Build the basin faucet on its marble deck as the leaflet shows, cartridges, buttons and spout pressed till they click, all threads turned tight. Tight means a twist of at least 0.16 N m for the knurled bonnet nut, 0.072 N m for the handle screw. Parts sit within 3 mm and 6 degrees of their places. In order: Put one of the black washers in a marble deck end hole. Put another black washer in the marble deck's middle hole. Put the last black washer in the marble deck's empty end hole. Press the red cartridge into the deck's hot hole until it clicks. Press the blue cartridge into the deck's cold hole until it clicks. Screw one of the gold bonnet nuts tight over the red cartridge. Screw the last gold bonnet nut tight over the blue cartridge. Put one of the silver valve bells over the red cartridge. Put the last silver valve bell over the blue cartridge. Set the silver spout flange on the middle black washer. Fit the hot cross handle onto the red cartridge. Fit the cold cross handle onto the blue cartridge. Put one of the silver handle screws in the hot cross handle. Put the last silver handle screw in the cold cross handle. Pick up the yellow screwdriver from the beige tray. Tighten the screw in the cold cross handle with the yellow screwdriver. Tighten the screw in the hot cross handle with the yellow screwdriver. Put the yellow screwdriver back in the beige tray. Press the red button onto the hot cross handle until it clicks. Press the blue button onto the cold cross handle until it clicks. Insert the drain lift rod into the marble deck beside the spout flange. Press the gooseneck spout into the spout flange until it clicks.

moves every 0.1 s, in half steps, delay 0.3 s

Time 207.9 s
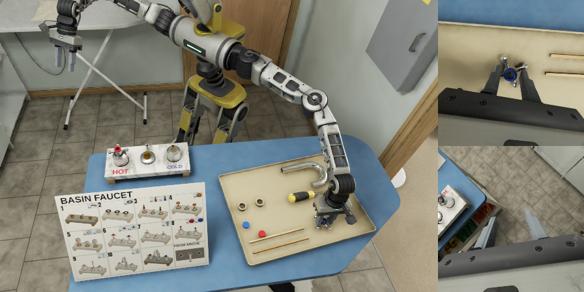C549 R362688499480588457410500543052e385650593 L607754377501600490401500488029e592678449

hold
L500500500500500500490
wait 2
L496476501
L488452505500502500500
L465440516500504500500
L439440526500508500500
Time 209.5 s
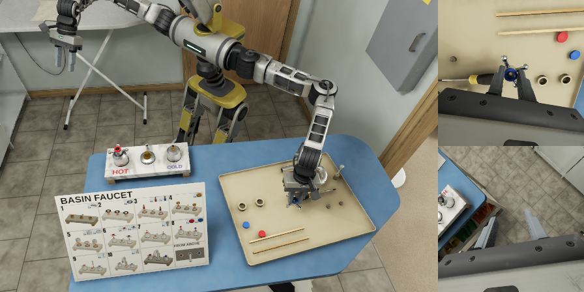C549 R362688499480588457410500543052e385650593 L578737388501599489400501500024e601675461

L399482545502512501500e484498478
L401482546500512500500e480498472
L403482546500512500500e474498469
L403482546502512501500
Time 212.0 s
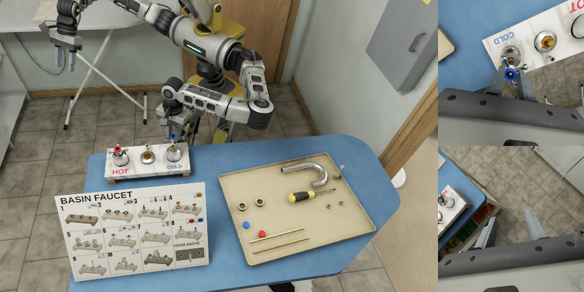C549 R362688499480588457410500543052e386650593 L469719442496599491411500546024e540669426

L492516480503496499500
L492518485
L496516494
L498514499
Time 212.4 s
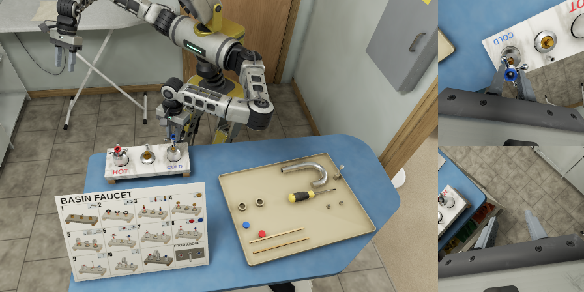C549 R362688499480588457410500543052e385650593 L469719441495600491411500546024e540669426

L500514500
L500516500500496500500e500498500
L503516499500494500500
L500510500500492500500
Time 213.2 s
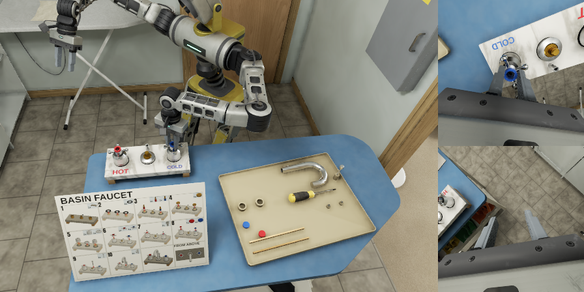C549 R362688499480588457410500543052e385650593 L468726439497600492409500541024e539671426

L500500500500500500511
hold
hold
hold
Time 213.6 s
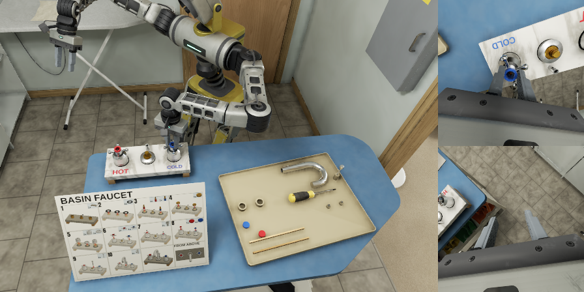C549 R362688499480588457410500543052e385650593 L468727439497600492407500538024e539672426

L500496500
L503478499
L508456496
L532448485500498500500
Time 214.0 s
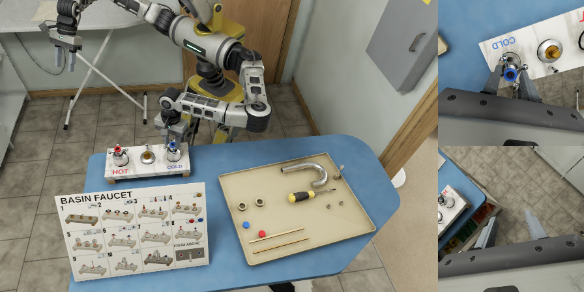C549 R362688499480588457410500543052e385650593 L468727439497600492407500538035e539672426

L557454472502494501497
L579480463502492501500
L590504456503492499500
L593518454501492498500
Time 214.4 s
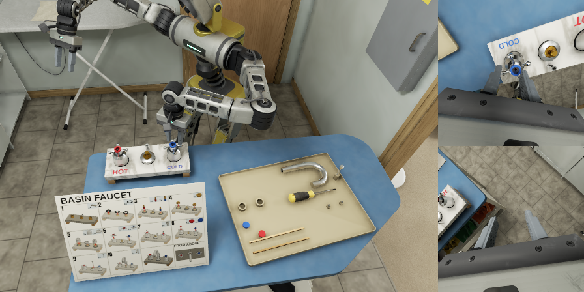C549 R361688499480588457410500543052e385650593 L472718437497600492407500537035e543669426

L593518454501490498500
L593518454503490499500
L593518454503492499497
L593518454501492498500
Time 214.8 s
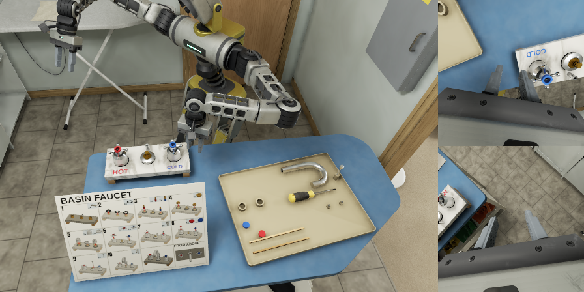C549 R362688499480588457410500543052e385650593 L492719428497600493405500531032e563671430

L594518457500490500500
L595518460502490501500
L595518460503490499500
L595518460501490498500
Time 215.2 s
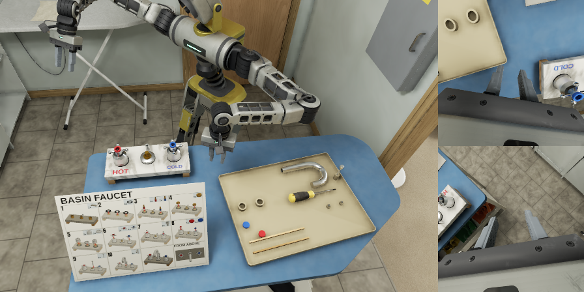C549 R362688499480588457410500543052e385650593 L512723419498600494403499524029e581674440

L596518464501490498497
L597518466501490498500
Re500500500 L598518469500492500500e534508545
L598520471502492501500e529510541
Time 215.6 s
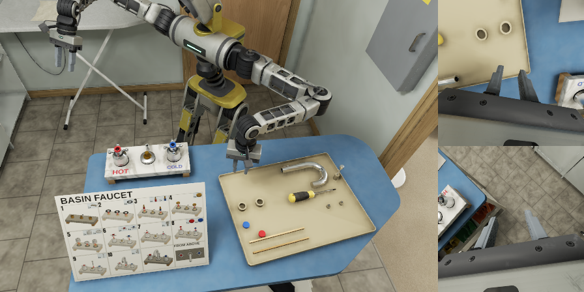C549 R362688499480588457410500543052e385650593 L533727410498600495401499517028e593675451

L597520473502490501500e524506535
L600520476501490498500e517502531
L602518478501490498497e517504531
L601518480503490499500
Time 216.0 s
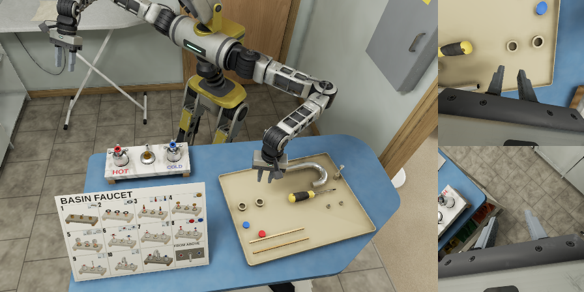C549 R362688499480588457410500543052e385650593 L555731404498600497401499510026e601676461

L600520482503490499497
L600520484501490498500
L602520485501490498500
L602520483500490500500
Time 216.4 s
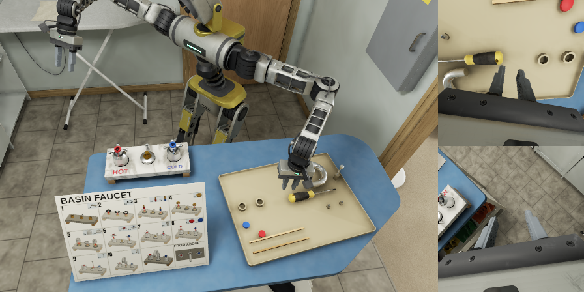C549 R362688499480588457410500543052e385650593 L577735400499600498400499503021e605677467

L600520482500490500500e496504494
L597518485501490498500e494506487
L588518487501490498497e490504480
L564520489501494498500e488504479
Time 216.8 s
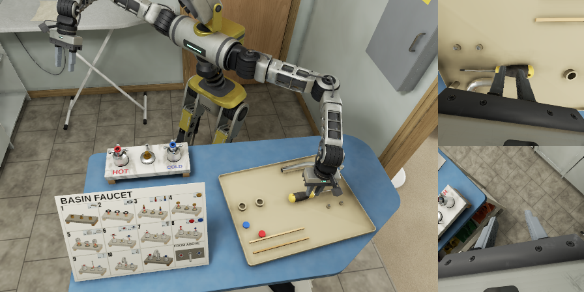C549 R362688499480588457410500543052e385650593 L599740397499600499400499495021e605676469

L536520493501496498500
L514512496
hold
hold
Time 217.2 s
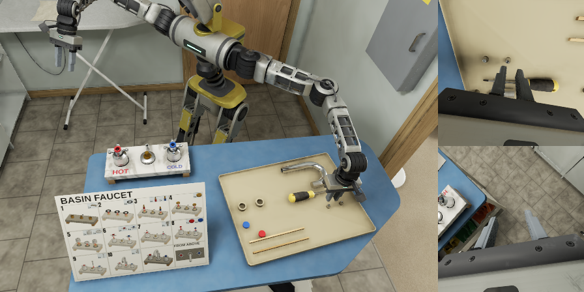C549 R362687499480588457410500543052e385650593 L616744395500600500401500489018e604677465

L499516502
L499532504500500500497
L499540502
L499538502
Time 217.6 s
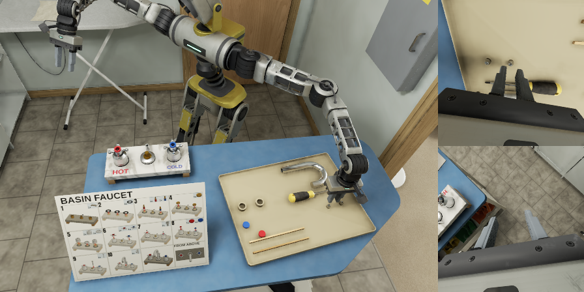C549 R362688499480588457410500543052e385650593 L617745394500600500401500488018e603677464

L499530502
L500520500
L500510500
hold
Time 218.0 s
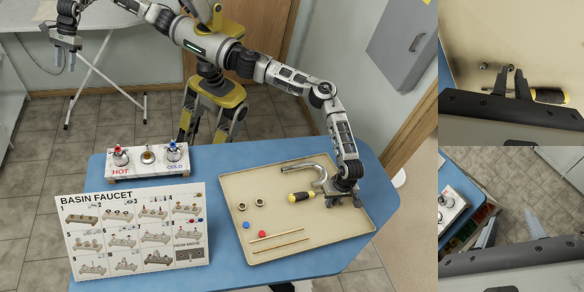C549 R362688499480588457410500543052e385650593 L617753395500600500401500488015e602678463

hold
L502500501500500500485
hold
hold
hold
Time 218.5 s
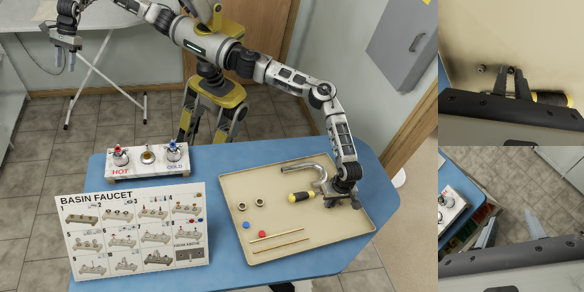C549 R362688499480588457410500543052e385650593 L617755395500600500401500488015e602678462

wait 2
L498478499
L491456501
L470440507500502500500
L446436512
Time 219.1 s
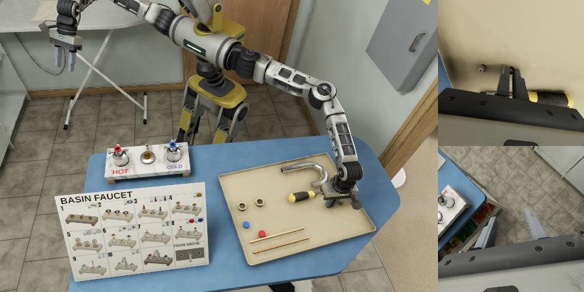C549 R362688499480588457410500543052e385650593 L617755395500600500401500489007e602678462

L421452516500504500500e515498526
L405474520502506501500e510502522
L398484522501506503500e505504510
L398486522501506503500e501500503
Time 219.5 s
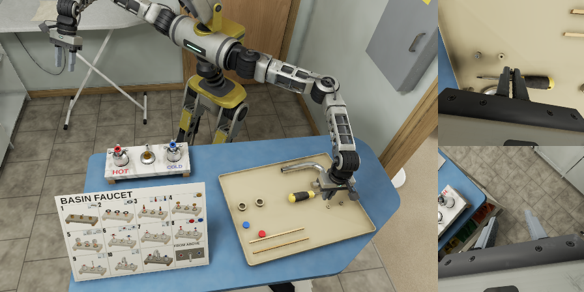C549 R362688499480588457410500543052e385650593 L609742397501600499401501490007e605676467

L396488521500506500500e497500495
L396488523500506500500
L396486523502506501500
L398486522501506503500
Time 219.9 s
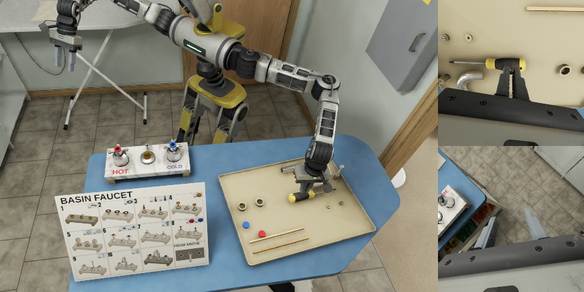C549 R362687499480588457410500543052e385650593 L587738401500600500400500494007e606677470

L396488521501506503500
L396488521502506501500
L398486522500506500500
L398486522500506500500
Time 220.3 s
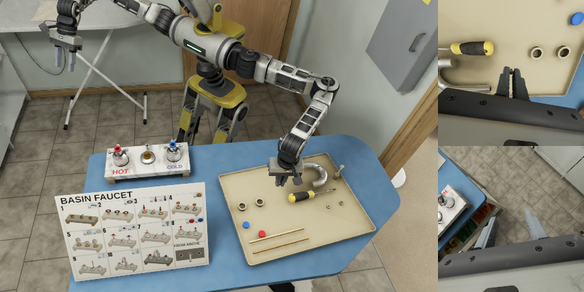C549 R362688499480588457410500543052e385650593 L564735405500600499400500499007e604676466

L398486522500506500500
L398488522502506501500
L396486521499504502500
L396486521499506502500
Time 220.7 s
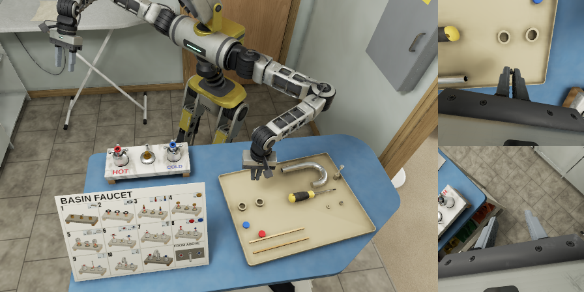C549 R362688499480588457410500543052e385650593 L542732409501600500400501503007e598675457

L398486522500506500500
Re500502500 L398486522500506500500e427490447
L398486522500506500500e421486451
L398486522499506502500e417490456
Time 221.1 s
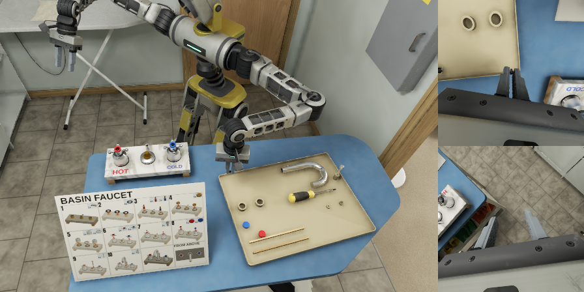C549 R362688499480588457410500543052e385650593 L519729414500600500400500508007e587675445

L398488522501506503500e409490462
L398488522502506501500
L398484522500506500500
L398484522
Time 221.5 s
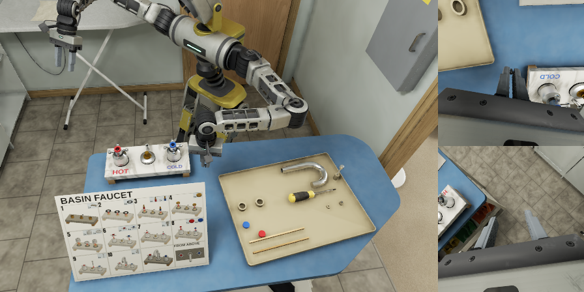C549 R362687499480588457410500543052e385650593 L497727418500600500401500512007e570673433

L398486522499506502500
L398486522499506502500
L398486522499506502500
L396486521499506502500
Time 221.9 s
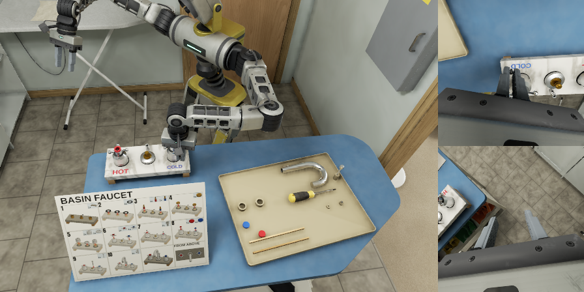C549 R362688499480588457410500543052e385650593 L475723422501600500401501516007e549671427

L396486521500506500500
L398486522500506500500
L398486522499506502500
L398486522497506501500
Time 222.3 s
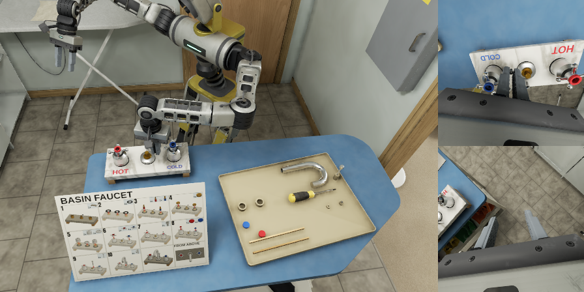C549 R362688499480588457410500543052e385650593 L452720427500600500402500520007e527670427

L403486521497506501500
L412490518
L437500511499504502500
L463508505
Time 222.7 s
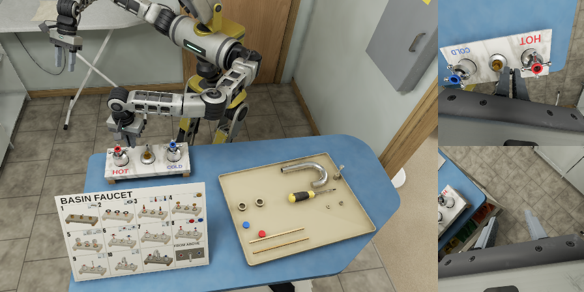C549 R362688499480588457410500543052e385650593 L430717431501600500403501525007e504668435

L485510499
L496504499
hold
hold
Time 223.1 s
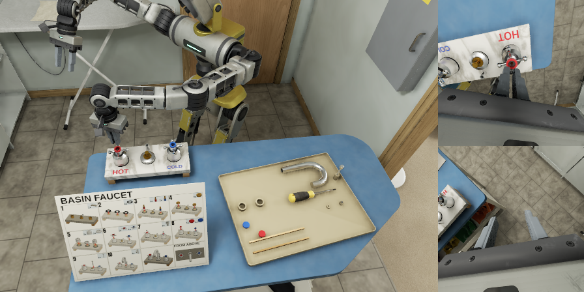C549 R362688499480588457410500543052e385650593 L418717433500600500404500527007e489668445

L500510500
L501520498
L501522498
L500516500
L500514500
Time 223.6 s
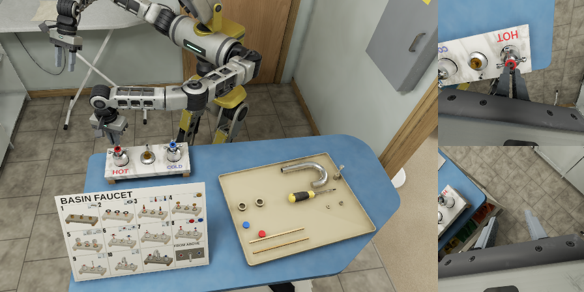C549 R362688499480588457410500543052e385650593 L418719433500600500404500527007e489669445

L500516500
L500516500
L500514500
hold
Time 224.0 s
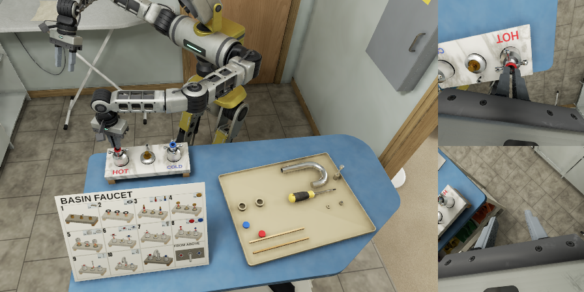C549 R362688499480588457410500543052e385650593 L418723433500600500404500527007e489671445

L500502500
hold
hold
L500500500500500500510
